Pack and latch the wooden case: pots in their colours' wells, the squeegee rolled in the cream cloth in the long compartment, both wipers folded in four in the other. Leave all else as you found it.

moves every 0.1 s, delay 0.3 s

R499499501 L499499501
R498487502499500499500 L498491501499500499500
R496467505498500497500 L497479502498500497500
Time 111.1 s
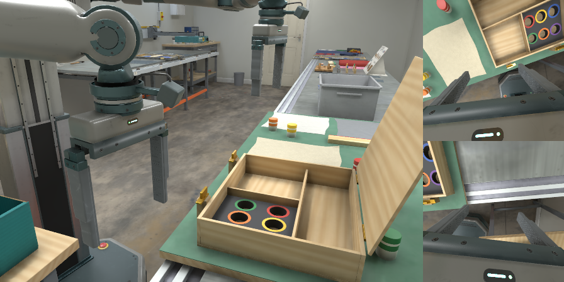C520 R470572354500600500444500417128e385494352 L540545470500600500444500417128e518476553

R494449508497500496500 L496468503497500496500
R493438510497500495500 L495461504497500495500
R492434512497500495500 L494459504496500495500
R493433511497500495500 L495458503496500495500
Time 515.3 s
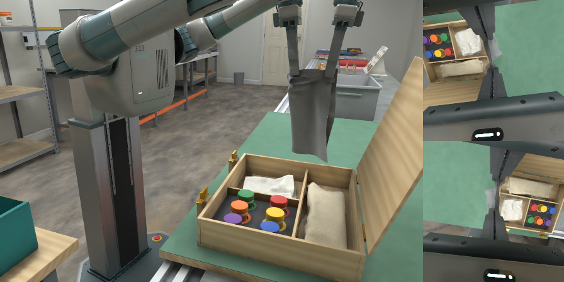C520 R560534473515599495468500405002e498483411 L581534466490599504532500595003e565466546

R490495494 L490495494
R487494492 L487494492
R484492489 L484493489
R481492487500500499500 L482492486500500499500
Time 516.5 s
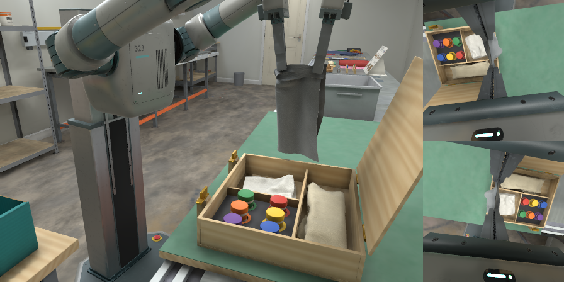C520 R546529461517598495468500405002e488481397 L568529454491600503532500595003e560462536

R468498462 L469499461
R469499461500501499500e464506467 L469500461499501499500e480501460
R470501461e462507468 L470502460
R471502460 L471503459
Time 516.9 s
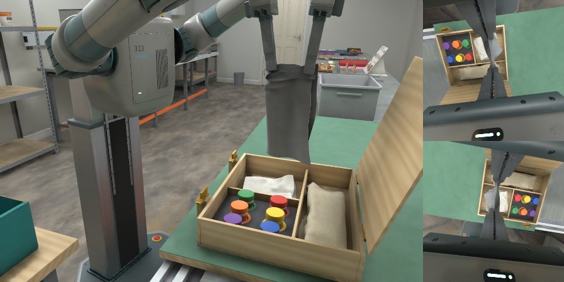C520 R537528450518598494467500405002e478482387 L558528443492600503533500594003e556462526

R472503461499501500500 L472504460499500499500
R474505462499501500500 L474505461
R476506463 L477506463
R478506465 L479507465
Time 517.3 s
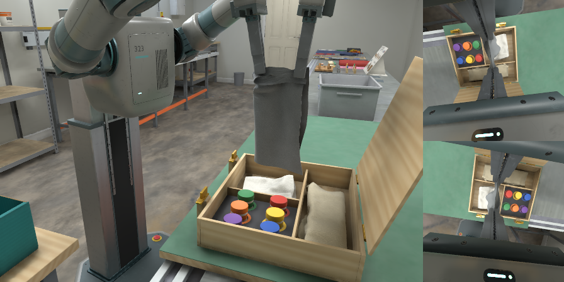C520 R529528437519598494467501406002e466484377 L550529430493600503533499594003e549462513

R480506468 L481507467499501499500
R482506471 L483507470
R485506474499500499500 L485506474
R487506477 L487506477
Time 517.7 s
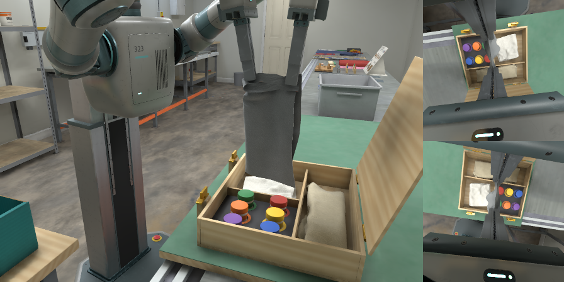C520 R521531424519598494466500406002e456488369 L542532417493600503534500594003e543466502

R489506480e478508489 L490506480
R491505483 L492505483
R493504487 L494504487
R494503491 L495504491
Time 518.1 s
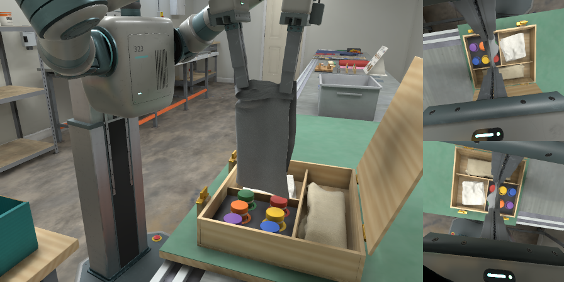C520 R518533417520598493466500406002e448492365 L539534410494600503534500594003e538469493

R496501495 L497502495
hold
hold
R499499501
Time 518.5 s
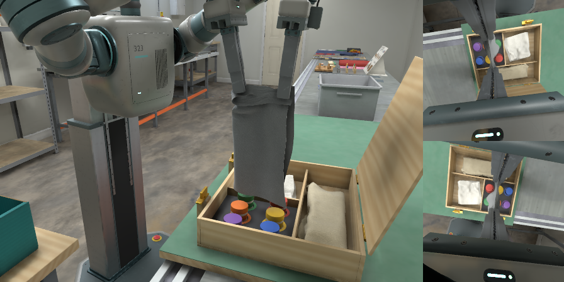C520 R516534413520598493466500406002e444493363 L537535406494600503534500594003e535472490

hold
hold
hold
hold
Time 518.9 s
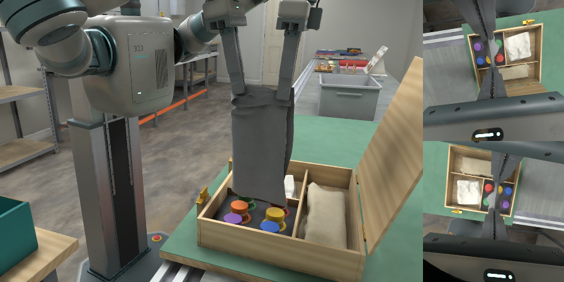C520 R516534413520598493466500406002e444493363 L537535405494600502534500594003e535472489

hold
hold
hold
hold
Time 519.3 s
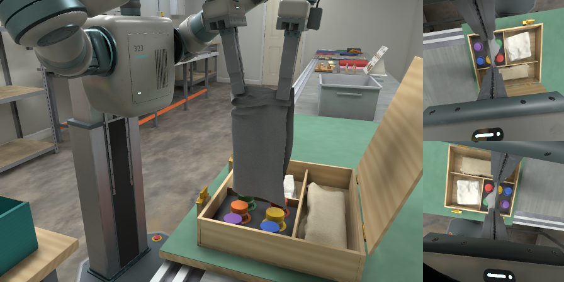C520 R516534413520598493466500406002e444493363 L537535405494600502534500594003e535472489

hold
hold
hold
hold
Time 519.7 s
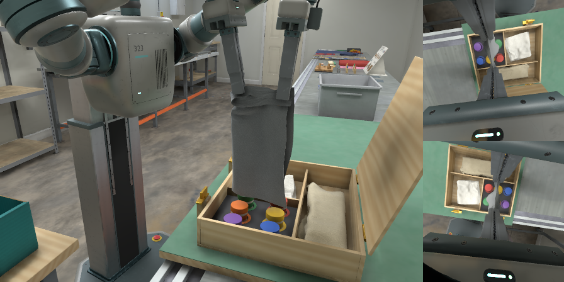C520 R516534413520598493466500406002e444493363 L537535405494600502534500594003e535472489

R499499502 L500500502
R499503503 L500503503
R500507504 L500508504
R501513506 L501513506
R502517509 L503518508
R504519512 L504519512
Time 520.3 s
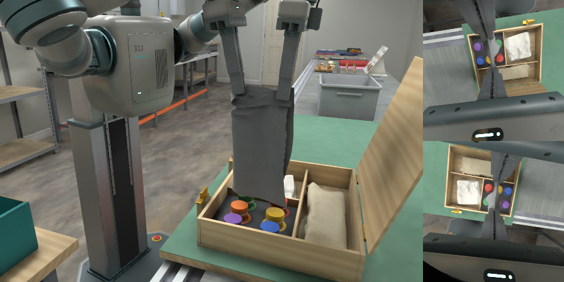C520 R516535413520598493466500406002e444493363 L537536405494600502534500594003e535472490

R505518516501500501500 L506518515500500501500
R506517519 L507516519
R507515521 L507516521
R507515522500500501500 L508515523500500501500
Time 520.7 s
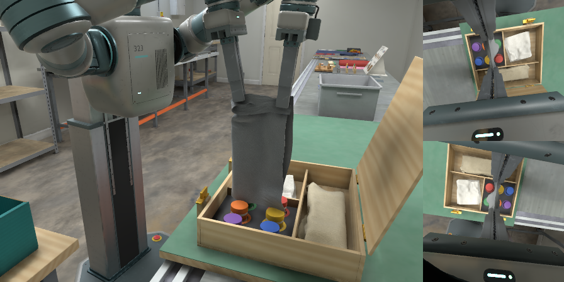C520 R517540415520598493466500406002e446496363 L538541407494600502534500594003e539473492

R507514523500500501500 L508515523
R507514523 L508514523
R508514522501500501500 L508514522500500501500
R508514522 L508514522
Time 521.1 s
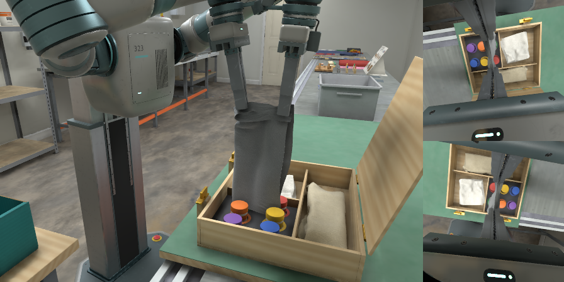C520 R519545421519598493466500406002e452498365 L540547413493600503534500594003e545473498

R507514522501500501500e520505509 L508514521
R507514522e520503509 L508514521501500501500e512503514
R507514522500500502500 L508514522
R507514522 L508514522
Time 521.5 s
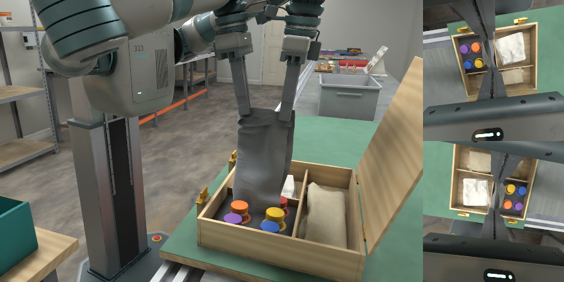C520 R522550427518598494466500406002e459499367 L543551420492600503534500594003e550474504

R508514522 L508514522
R508514522501500501500 L508514522
R507514522 L508514522
R507514521 L508514522
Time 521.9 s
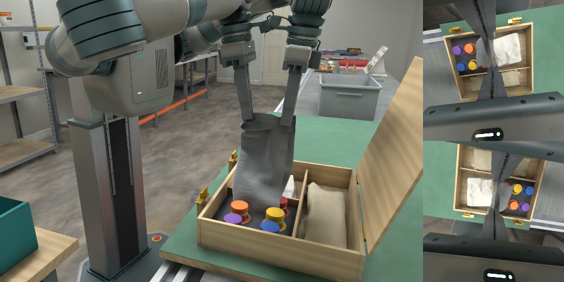C520 R524555434516598494466500406002e465500371 L545556426491600504534500594003e554474509

R507514521500500501500 L508514521500500501500
R507514522 L507514521
R507514522 L508514521
R507514522 L508515521
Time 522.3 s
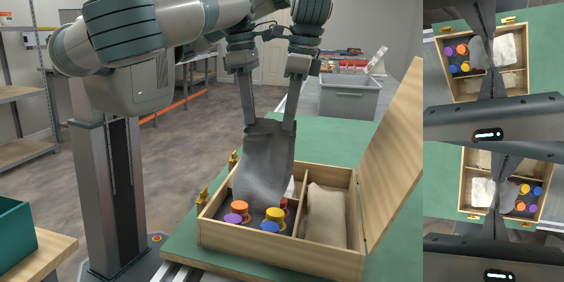C520 R527559440515599495466500406002e471503374 L547561432491600504534500594003e558474514

R507515521501500501500 L508515521
R507515521 L507515521500500501500
R507515521 L507515521
R507515521 L507515521
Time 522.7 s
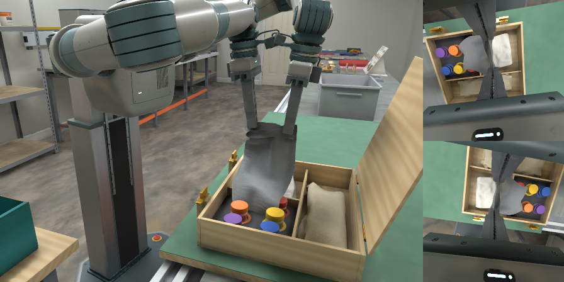C520 R529564446515599494466500406002e477505378 L550565439490599504534500594003e561476519

R507514521 L508514521
R507514521 L507514521
R506514521 L507514521
R506515521 L507515521
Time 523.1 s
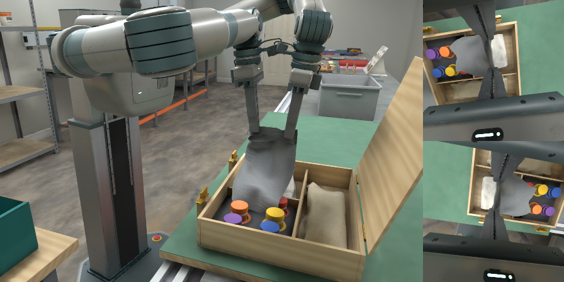C520 R532570453514599495466500406002e483508382 L553571446489599504534500594003e565478525

R506515521 L507515521
R506515521 L507515521
R507514521 L507514521
R506514521 L507514521
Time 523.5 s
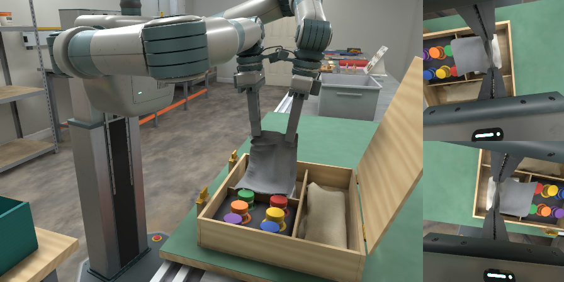C520 R534574459513599495466500406002e488511387 L555575451489599504534500594003e568480530

R507514521 L507514521
R506514521e514507516 L506514520
R506514520 L507514519e506507512
R505512518 L505512517e504504509
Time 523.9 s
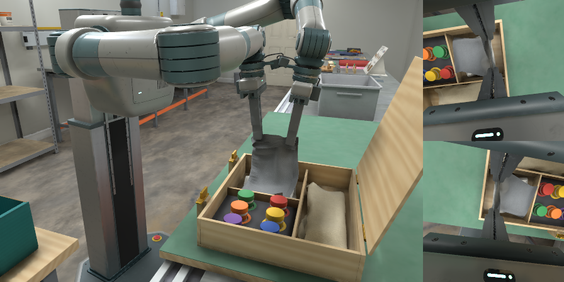C520 R536579465513599495466500406002e493514392 L557580458489599504534500594003e570482535

R504509514 L505509514e504504507
R502506509 L502506509
L501503505
R499501502
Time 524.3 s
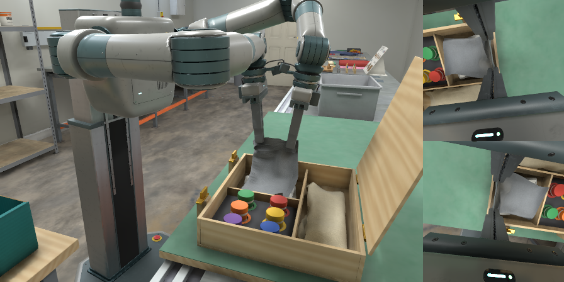C520 R538583471513599495466500406002e496515397 L559584463489599504534500594003e571483539

hold
hold
hold
R499499502 L500499502500499500500
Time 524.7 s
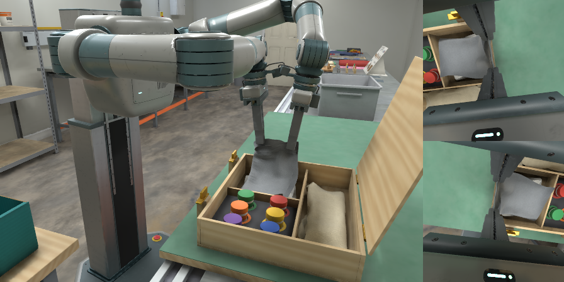C520 R539584473514599495466500406002e497516398 L560586465489599504534500594003e572483540

R500499503 L501499504
R501498505500499500500 L502498507500498500500
R502498507500498500500 L503498509500497500500
R503498509500497500500 L504498510500497500500
R504498509500497500500 L505498511500497500500
R504498509500496500500 L505498511500497500500
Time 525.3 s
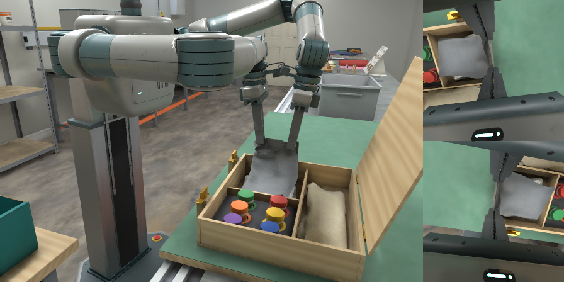C520 R539584473514599495467500406002e498516399 L560585466489599504533500594003e572483542

R503498509 L505498511500497500500
R502498508500497500500 L503499510500497500500
R502499507500498500500 L502499508
L501499505
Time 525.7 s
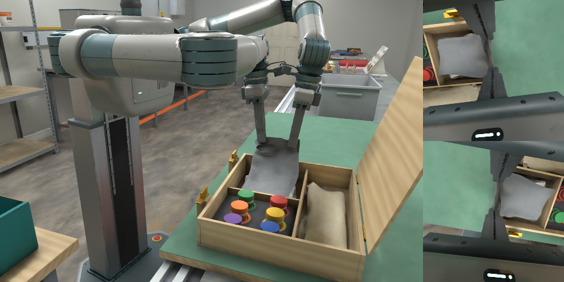C520 R541584476514599496470500405002e500516401 L562585470488599503530500595003e573483546

hold
hold
hold
hold
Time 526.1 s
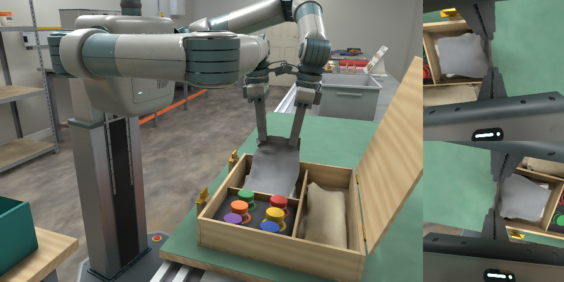C520 R542584478514599496472500404002e501516403 L563585472488599503528501596003e573483548

hold
L499499499
hold
hold
L499499499
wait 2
R497499497 L497499497
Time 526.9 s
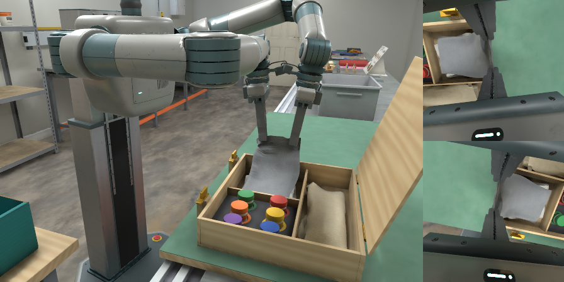C520 R542584478514599496473500404002e501516403 L563585472488599503528500596003e573483547

R496499494500501500500 L496499493
R494499489 L494499487500501499500
R493500484500502500500 L493499482500502499500
R492500482500503500500 L491499479500503499500
R491501481500504500500 L491500478500504500500
R491501481500504500500 L491500478500504500500
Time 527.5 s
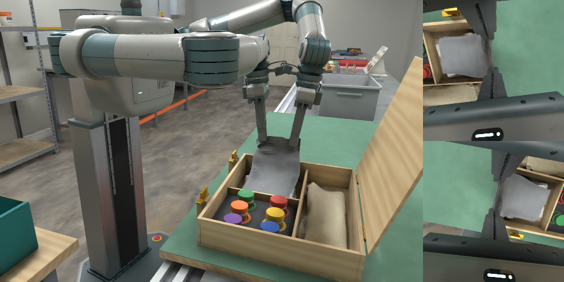C520 R541584476514599496472500404002e499516400 L562585470488599503528500596003e573483544

R491502482500505500500 L491501478500504500500
R491503482500505500500 L491502478500504500500
R491503482500505500500 L490503478500505500500
R491504482500504501500 L490504479499505500500
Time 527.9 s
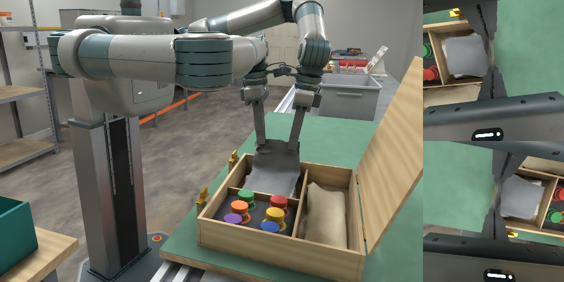C520 R539584470514599496468500405002e495516395 L560585463488599504532500595003e572484537

R492506482500504501500 L491504479499504500500
R492507483499504501500 L491505480498504500500
R492508483499505501500 L491506480498504500500
R492509484499505501500 L491507480498504500500e494508479
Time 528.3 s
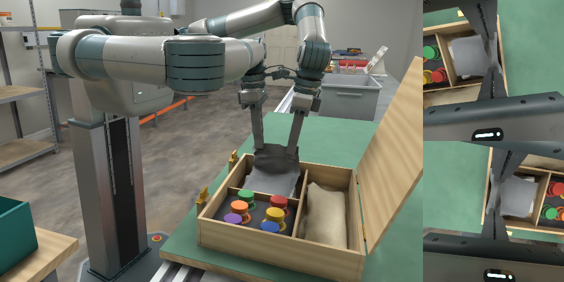C520 R537586465513599495464500407002e492517391 L557586456488599505537500593003e570486531

R492509484499505501500 L491508480498505500500
R492510484499505501500 L491508481498505500500
R492511484498505502500 L491509481498505501500
R493512485498505502500 L492510481498505501500
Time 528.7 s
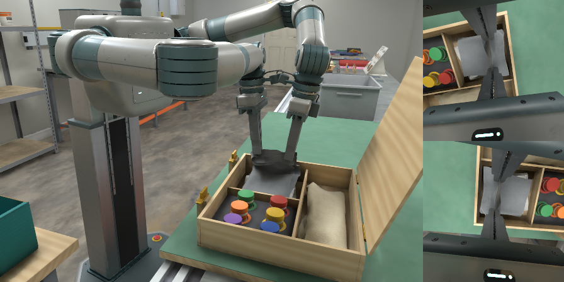C520 R534589459512599493459499409002e489519387 L554589449488599504541501591003e569488525

R493513485498505502500 L492511482498505501500
R493513486498504502500 L492511482497504501500
R493513486498504502500 L492511483497504501500
R493514487497504502500 L492512483497504501500
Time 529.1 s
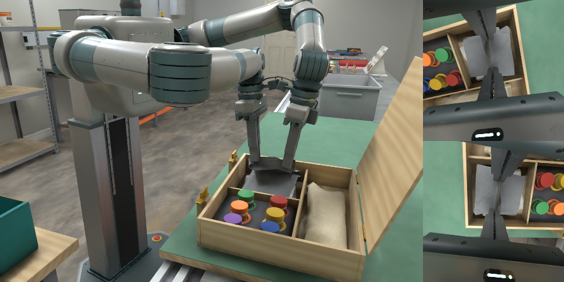C520 R533592454510599491454497411002e486521385 L552592444487599503546503589003e567492519

R494514487 L493512485497503501500
R495513489498503501500 L494511487497503501500
R495510491498502501500 L496509490
L497505493
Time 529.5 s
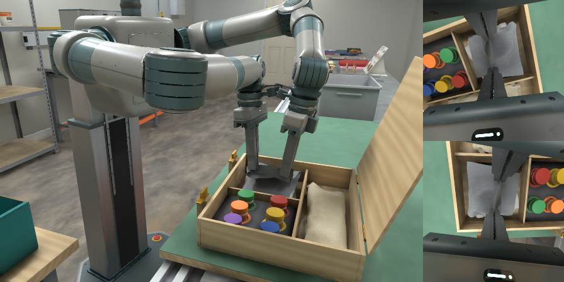C520 R531597450508599488451494413002e485523384 L550596438486599501549506587003e566496515

L498502497
hold
R499500501
hold
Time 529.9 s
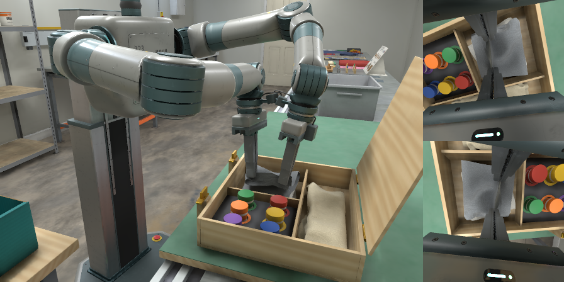C520 R530600446506599486449492414002e484524383 L549599435485599499551508586003e566498514

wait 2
R499501501 L500501500
R499504501 L500504500
R499508501 L499507500
R499511501 L499510500
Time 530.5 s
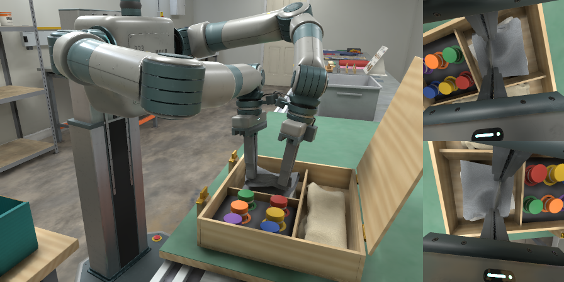C520 R530600446506599486449491414002e484525383 L549599435485599499551508586003e566498514

R499512501 L500512501
R499512502501499500500 L500514502
R499512502 L501514503500499499500
R499512502502499499500 L501514504501498499500
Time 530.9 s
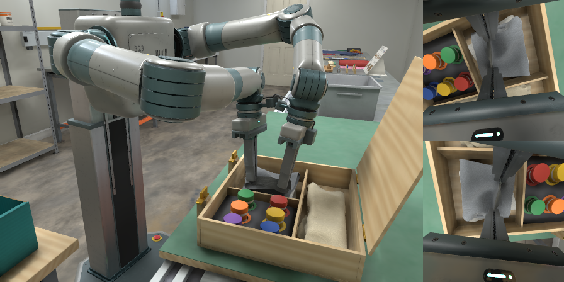C520 R530603446506599486449491414002e484527383 L549602435485599499551508586003e566500513

R499510502501499499500 L501512503
R499508502 L500510502
hold
L500503501
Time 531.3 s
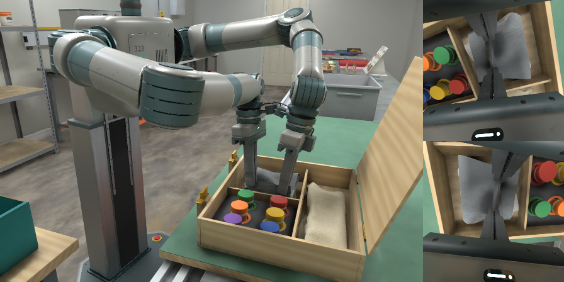C520 R530607447507599488450493414002e483529383 L549606435486599500550507586003e566503512

hold
R500502501
L500500501
hold
